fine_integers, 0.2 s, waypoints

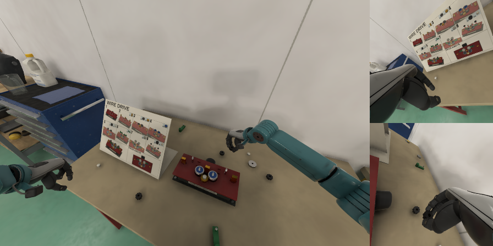R 553 -296 96, 1 0 -100, 98 17 1, 18, tips 15 31 124, 24 63 125, 6 64 125. L 407 371 163, 0 0 -100, -100 0 0, 9, tips 15 -30 124, 15 -64 125, 6 -43 74. Base. Camera 131 -9 600, 79 -9 -61, -11 -99 0
55343,-29559,9633,20121,23998,80,1766,1529,3083,12390,2370,6342,12519,611,6356,12475,40730,37082,16303,-22230,22156,-63,880,1491,-3004,12427,1541,-6430,12506,647,-4337,7407,0,0,0

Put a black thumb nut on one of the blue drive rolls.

53322,-25816,12433,18110,25645,17,234,1729,5483,11490,2175,5154,12128,611,5256,11975,40710,37118,16290,-22231,22156,-63,863,1507,-3034,12441,1532,-6402,12499,642,-4354,7416,0,-2,0
